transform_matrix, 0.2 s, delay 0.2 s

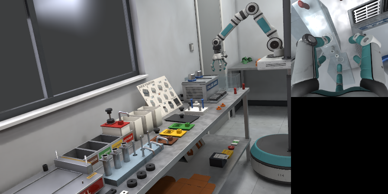R 546 54 226, 0 1 -100, 96 28 0, 88, tips 0 -52 146, 49 -16 146, 31 42 147, -31 43 147, -49 -16 146. Base. Camera -349 2556 616, 57 -80 -21, -82 -55 -14
matrix: -0.280 0.960 0.003 0.546 0.960 0.280 0.006 0.054 0.005 0.005 -1.000 0.226; gripper: 0.088; thumb: 0.000 -0.052 0.146; index: 0.049 -0.016 0.146; middle: 0.031 0.042 0.147; ring: -0.031 0.043 0.147; little: -0.049 -0.016 0.146
base: 0.000 0.000 0.000

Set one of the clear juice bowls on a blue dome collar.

matrix: -0.039 0.999 -0.002 0.495 0.999 0.039 0.003 -0.009 0.003 -0.002 -1.000 0.191; index: 0.050 -0.016 0.146; ring: -0.030 0.042 0.147; little: -0.050 -0.016 0.146
